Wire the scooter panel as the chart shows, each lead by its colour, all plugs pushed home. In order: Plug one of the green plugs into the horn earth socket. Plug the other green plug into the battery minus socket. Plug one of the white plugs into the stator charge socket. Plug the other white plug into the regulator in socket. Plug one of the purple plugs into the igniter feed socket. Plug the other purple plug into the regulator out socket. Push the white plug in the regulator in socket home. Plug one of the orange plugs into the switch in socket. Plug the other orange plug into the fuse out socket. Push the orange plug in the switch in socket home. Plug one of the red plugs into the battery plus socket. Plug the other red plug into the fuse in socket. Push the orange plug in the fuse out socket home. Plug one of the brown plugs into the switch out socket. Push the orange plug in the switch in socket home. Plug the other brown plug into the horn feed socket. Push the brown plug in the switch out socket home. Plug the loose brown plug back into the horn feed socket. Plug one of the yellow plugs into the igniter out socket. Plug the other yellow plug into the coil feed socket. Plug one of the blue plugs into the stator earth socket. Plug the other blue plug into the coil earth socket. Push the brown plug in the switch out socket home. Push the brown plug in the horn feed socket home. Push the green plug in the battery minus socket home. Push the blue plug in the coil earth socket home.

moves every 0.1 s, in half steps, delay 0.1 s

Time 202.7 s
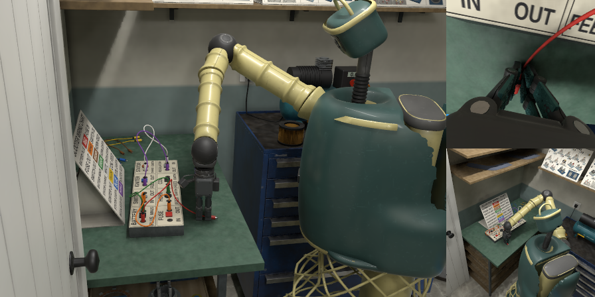C523 R486700584500600500497500600010e498581687

R500448500500498500497e518476513
R500434500500500500497e523470517
R500444500500502500497e520474514
R500464500500500500497
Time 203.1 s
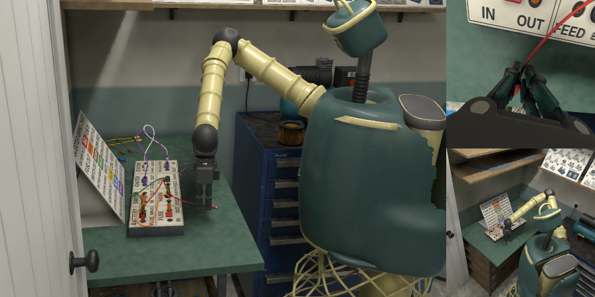C523 R486688584499600500497500600010e503575690

R500484500
R499496499500500500497
hold
R501500499
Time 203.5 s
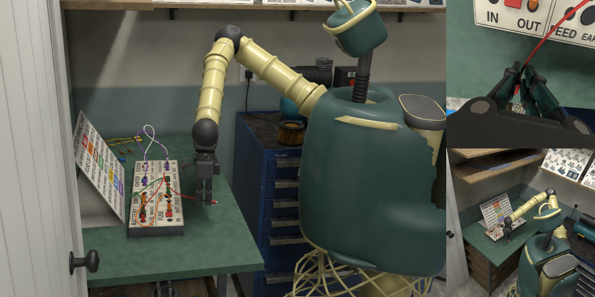C523 R486686584500600500497500600010e504574690

hold
hold
hold
hold
R500486500500500503500
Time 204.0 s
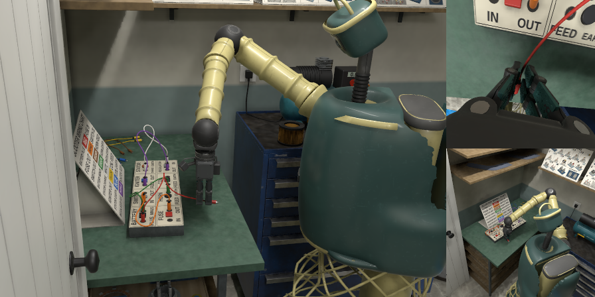C523 R486686584500600500497500600010e504574690

R499468499500500506500
R496446496500500517500e528458500
R487434490500500528500e537444494
R469440480500500534500e531442477
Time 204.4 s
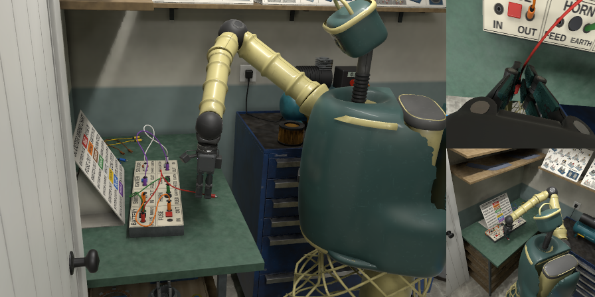C523 R485676583487599500497500600010e509566690

R450456468500500534500e517452460
R438474461499500535500e504462450
R433486459497500537500e497472443
R433494459499500538500e490478439
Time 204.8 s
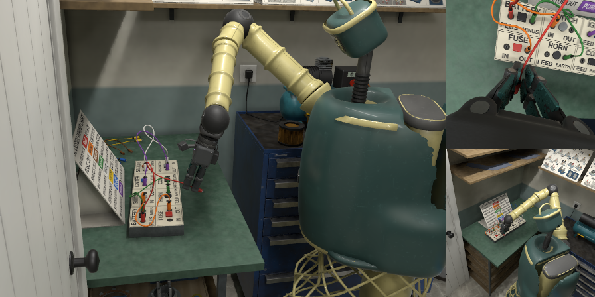C523 R473669576463593499497500600010e511557680

R436504459499500538500e484488436
R438516461499500538500e477500435
R442528465499500535500
R457542475499500533500
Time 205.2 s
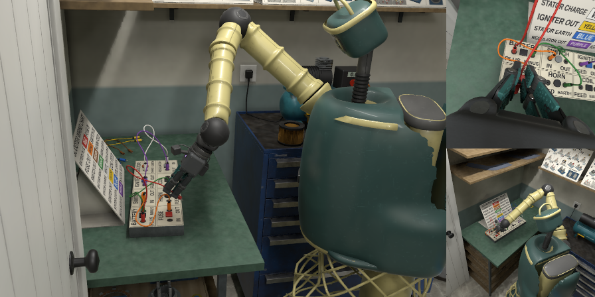C523 R459672568440580499497500600010e506557666

R473548482497500528497
R489538489499500518497
R496524496501500507497
R497514500
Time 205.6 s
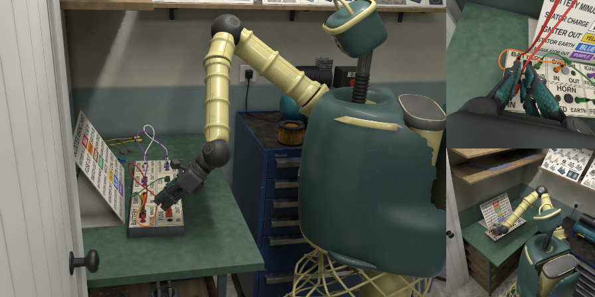C523 R455680565429571498497500600010e501562658

R497510500500500500500
R499506499
hold
R501502499
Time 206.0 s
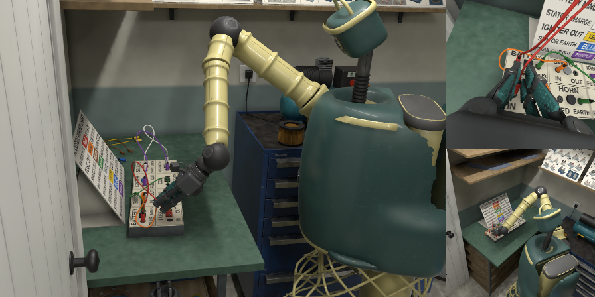C523 R455681565429571498497500600010e500563658

hold
hold
hold
hold
R497510500
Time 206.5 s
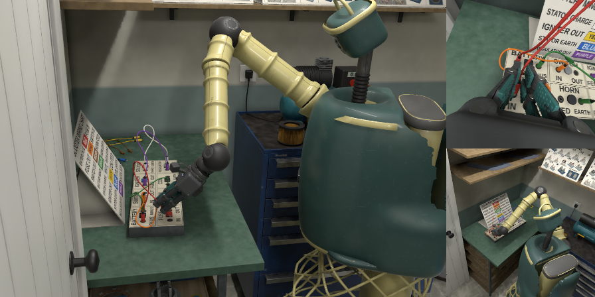C523 R455681565429571498497500600010e500563658

R494520500
R496520499
R500514500
R504508501
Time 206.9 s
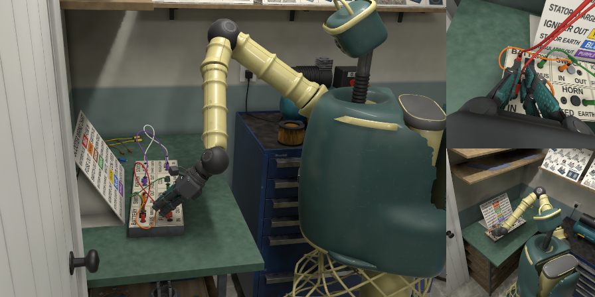C523 R454685564429571498497500600010e498566657

R507506501
R510506501
R516504501
R518502501
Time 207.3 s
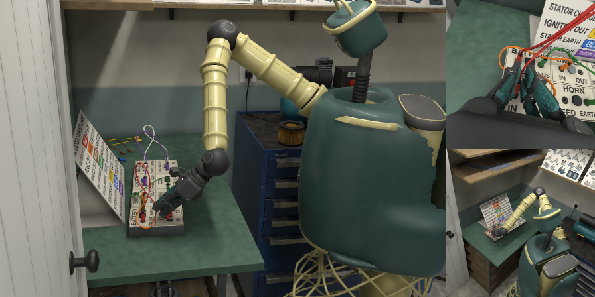C523 R455685565428570498497500600011e498566656

R520502500
R517504500
R516504501e499504504
R514504503
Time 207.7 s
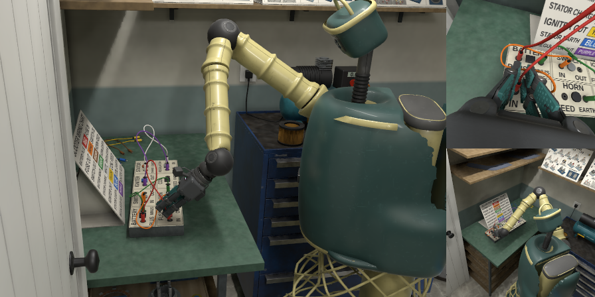C523 R458685564429570498497500600011e498565656

R510504501500500497490
R507508501
R506512500501500499500
R504516501
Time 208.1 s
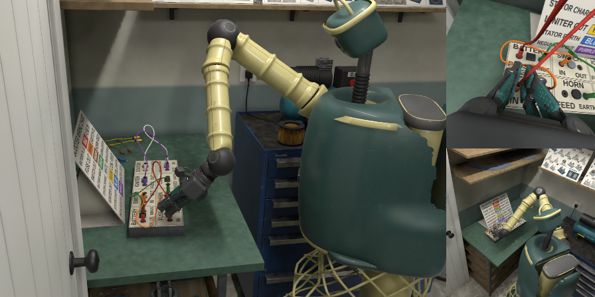C523 R459685565428570498497500600010e498566656

R504518501
hold
hold
hold
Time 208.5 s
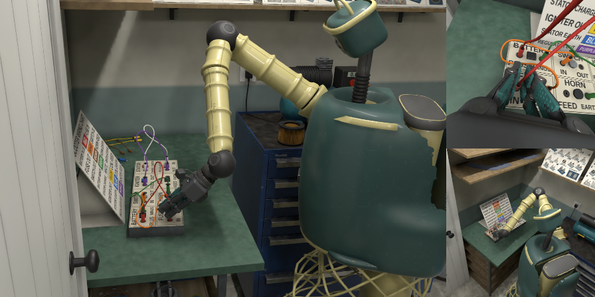C523 R459686565428569498497500600010e497567656

hold
hold
R501508501
R501504501
R500500500
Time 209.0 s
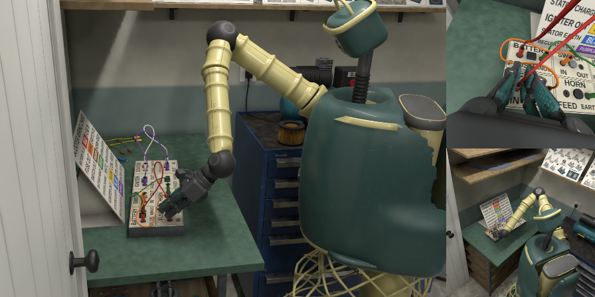C523 R459686565428570498497500600010e497567656

R500496500
hold
hold
hold
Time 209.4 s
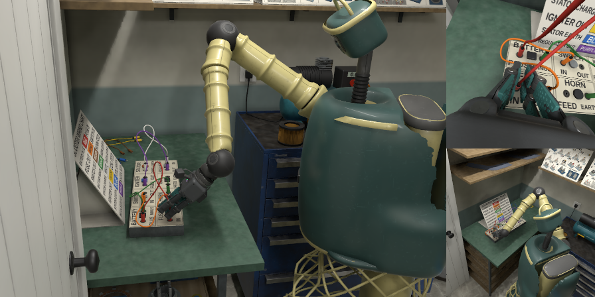C523 R458686565429571498497500600010e498566656

R501498501
R501500501500500500516
hold
R500502500
hold
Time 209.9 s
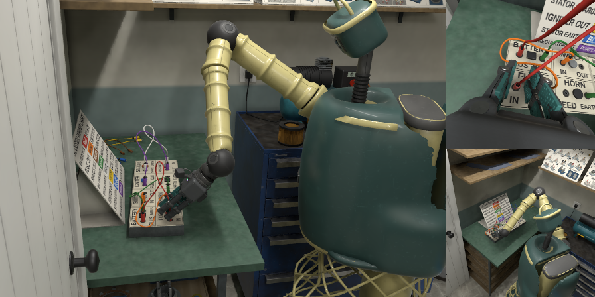C523 R458686565429571498497500600026e497566656

R503500500
R514486500500500497500
R527472501500500492500
R538458501500500480500
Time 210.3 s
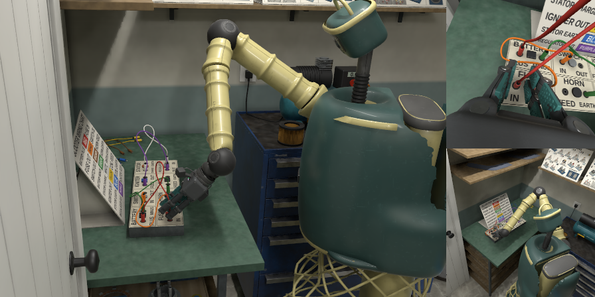C523 R461684565431573498497500600026e499564658

R545448500501500470500
R551444500501500465500e537462542
R554440500501498465500e536470547
R548426500e543462539
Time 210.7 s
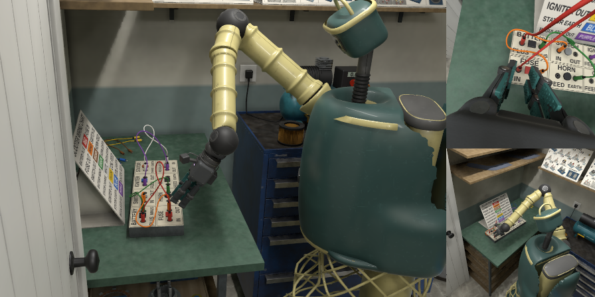C523 R472672565449586499497500600026e507555666

R540414500500496497500e550454530
R527402498499496507500e554450528
R513398499500496508500e555454530
R499398504500494508500e554462534
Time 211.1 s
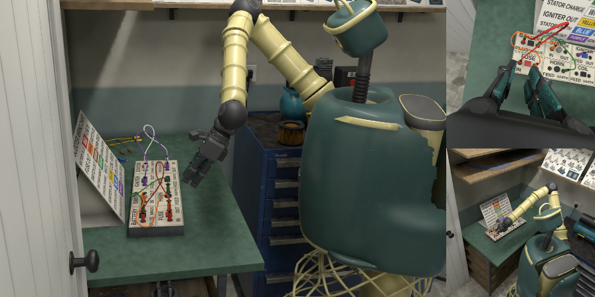C523 R478652565448585497494500600026e519545672

R487404513500494511500e551472542
R469426531500494511500e540488554
R449460548499496510500e524508561
R445514550499496510500e499524550
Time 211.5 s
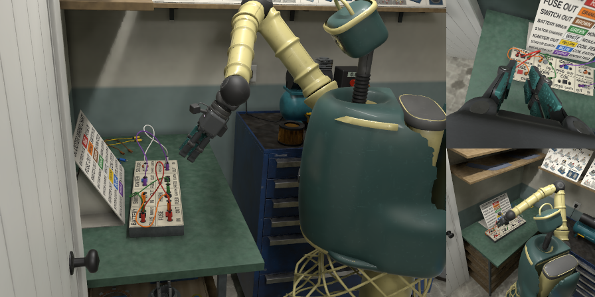C523 R472636571442581494490500599026e527543684

R455562543499494510500e477536531
R470590527499494513500e462542513
R483598517499496513500e453546502
R490602513499496513500e446552495
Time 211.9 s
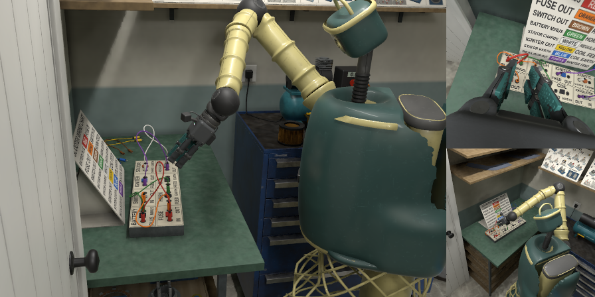C523 R464652578436576491486500599026e520551688

R490600510499494510500e445558496
R494594509499494510500e446562497
R496580507499496507500
R499552504499498504500
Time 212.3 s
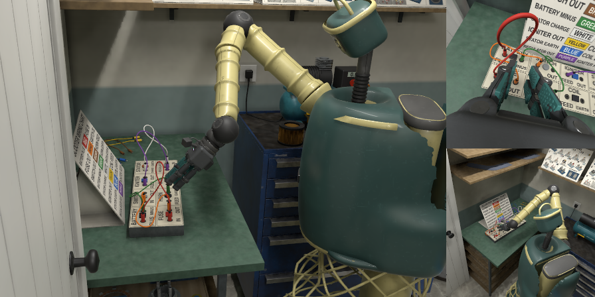C523 R462672581431572488482500598026e509564687

R499528501
R500514500
R500508500
R500504500
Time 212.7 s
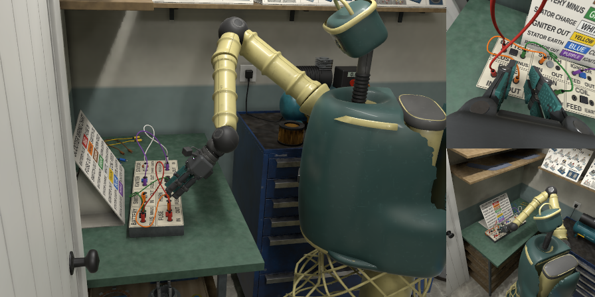C523 R462676581431571487482500598026e507567687

R500502500
hold
R500500500
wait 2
R496508499
R492516497
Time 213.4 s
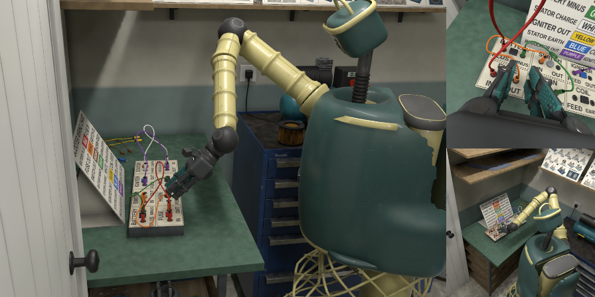C523 R462677581431571487482500598026e506568687

R486526494
R483532494
R482530496
R483524497
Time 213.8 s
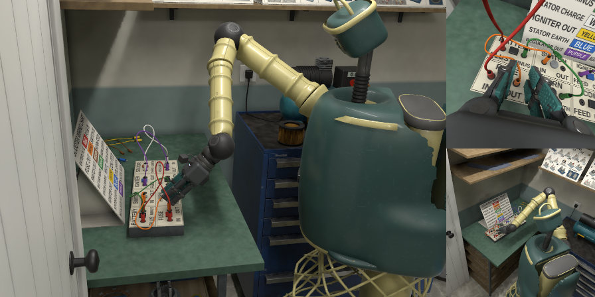C523 R458683580431571487482500598026e502572685

R489518497
R493510499
hold
hold
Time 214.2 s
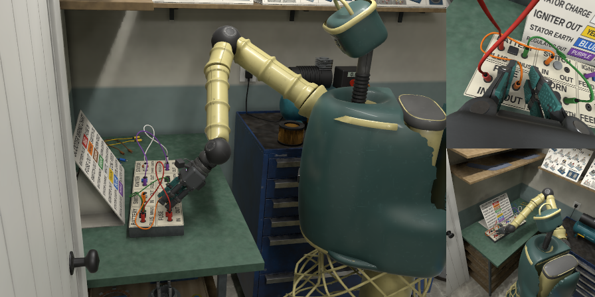C523 R456686580431571487482500598026e501575685

R501500499501500501474
hold
R499500499500500500500
hold
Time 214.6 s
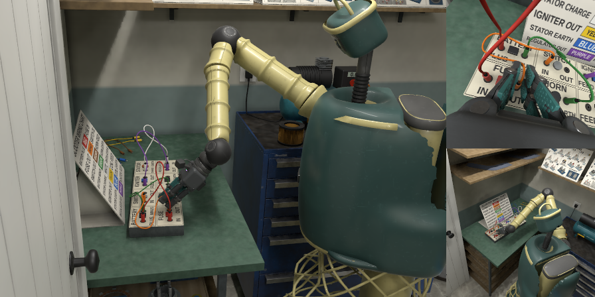C523 R457686580430571488482500598011e501574684

hold
hold
R503502500
R506504500
R507510501
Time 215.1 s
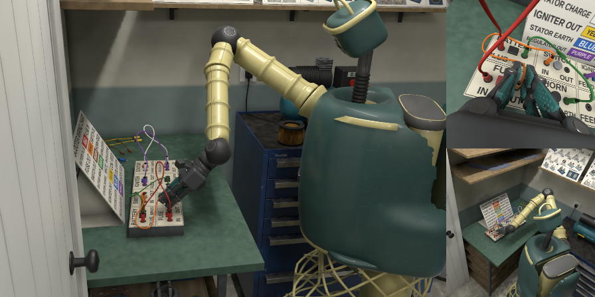C523 R457686580430570487482500598011e501575684

R507516501
R507516501
hold
hold
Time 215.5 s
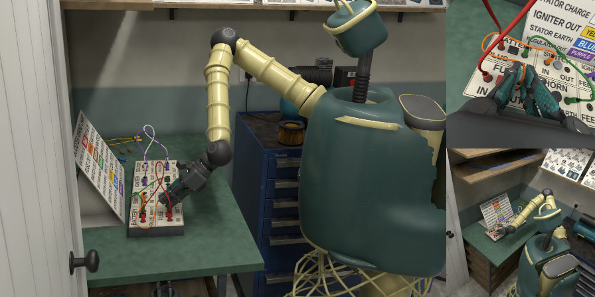C523 R457686580429569487482500598011e500576684

hold
hold
R503508500
R500502500501500496515
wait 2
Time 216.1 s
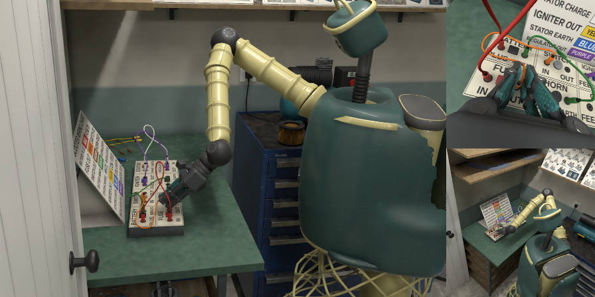C523 R457687580430570487482500598017e500575684

hold
R503496500
R513486501500500497500
R527472504500500492500
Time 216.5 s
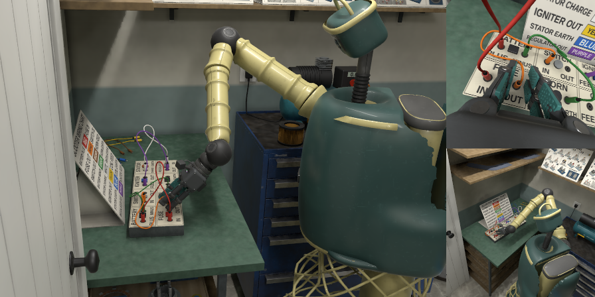C523 R457686580430571488482500598026e501574684

R538458507503500480500
R545450508507500470500
R551444508507500465500
R552438507507500465500e557440517
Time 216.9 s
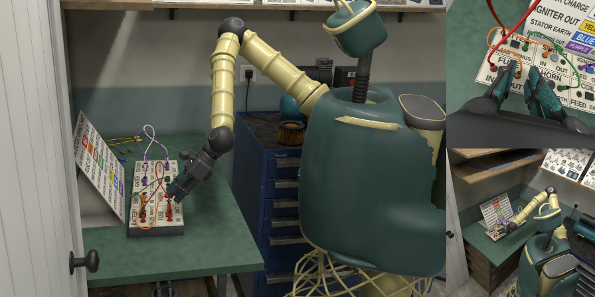C523 R466677582442581490482500598026e511561687

R548424508504504476500e557448520
R540412508503510486500e558448518
R520404508501514490500e555454518
R499402516500516492500e551464522
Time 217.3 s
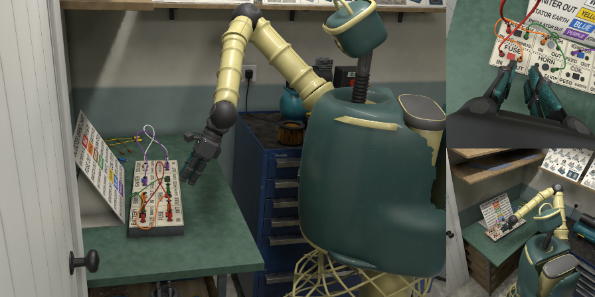C523 R475660584455589494487500599026e524550691

R473420538500516492500e543484537
R455442562501516493500e533502549
R444470579501518493500e523518554
R439488586500518492500e516524552
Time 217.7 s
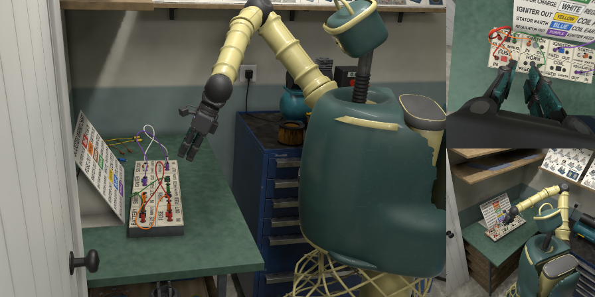C523 R469645593459591499499500600026e531549701

R441500585500516492500e511526548
R439500586501516493500e510526544
R441502588500518494500e510526541
R442500586500518494500e509526537
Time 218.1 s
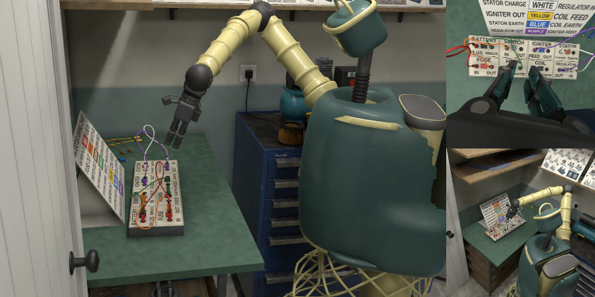C523 R456644612466594503511501599026e533556711

R439500586500516494500e507526533
R439500586500516494500e504524527
R439500586500518494500e503524525
R441500585500516494500e500524523
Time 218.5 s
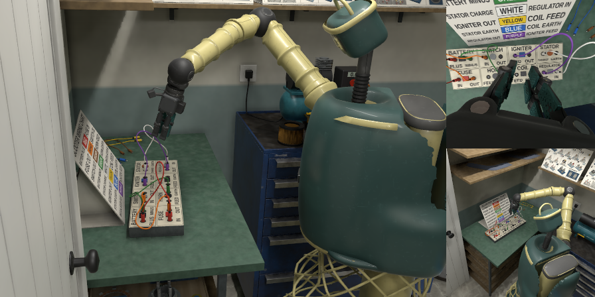C523 R443644631471596507524501597026e535561718

R441502588500516494500e499522518
R441502588500518494500e496522516
R441500585499518496500e494522514
R441500585499516496500e492522511
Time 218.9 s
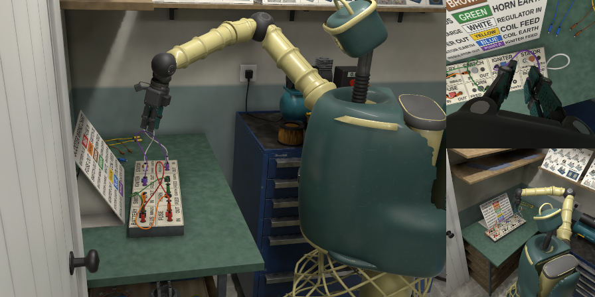C523 R430645650477597509536500593026e534567722

R442500586497516494500e489522509
R442500586497516494500e486522506
R442500586499516496500e482522501
R442502586499516496500e479524499
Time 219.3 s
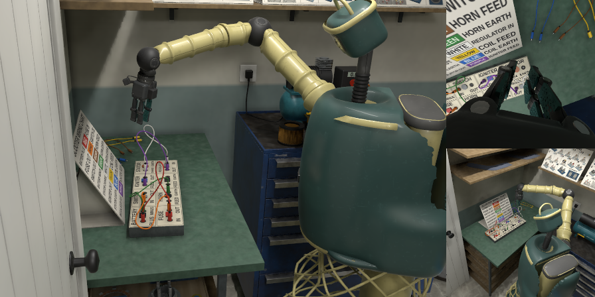C523 R418645669483598508547501588026e531572723

R442500584499516496500e475524494
R442502584499516496500e472526492
R442500586499518496500e467526487
R444502588497518494500e465528485
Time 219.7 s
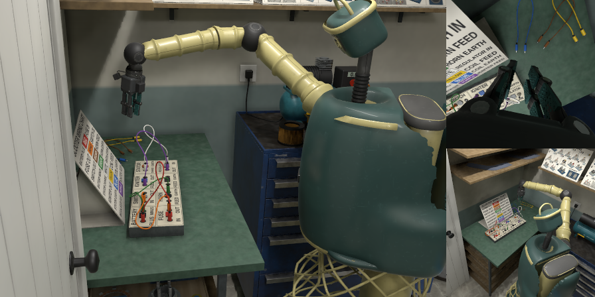C523 R405645688488599508557500582026e525578722

R442508586497516494500e459534482
R444520582497516497500
R449542574497516497500
R458562562497516497500
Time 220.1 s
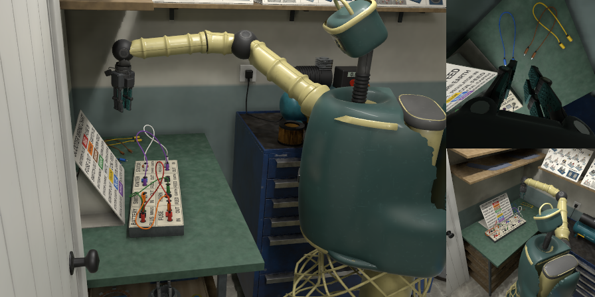C523 R393648707493600506567500574026e515586718

R470584544497516497500e462556490
R480596528497516497500e472558497
R487602518496518496500e476560499
R492602514496518496500e479558499
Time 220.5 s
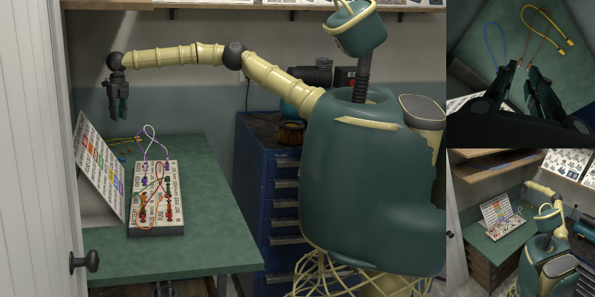C523 R387666716497600503576500565026e508599716

R494594511497514497500e483552500
R496580510499510499500
R497550506497506500500
R499524501
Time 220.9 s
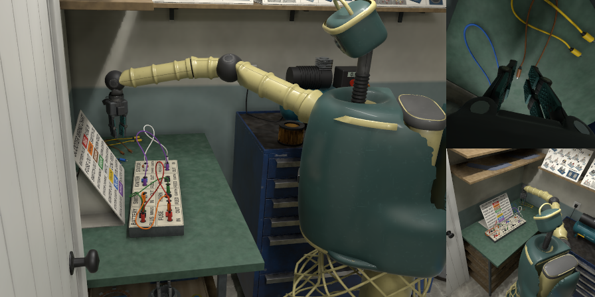C523 R386685719500600500582500558026e505608715

R500510500500502500500
R500508500
hold
R500502500
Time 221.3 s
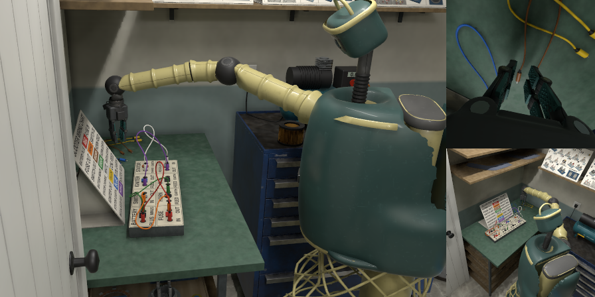C523 R386688719500600500582500557026e504610715

hold
hold
hold
hold
R501498499500494500500
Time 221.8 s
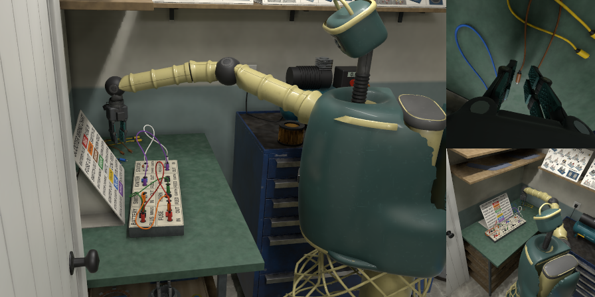C523 R386688719500600500582500557026e504610715

R504498499500490500500
R506498497500490500500
R503500497500492500500
R501506499
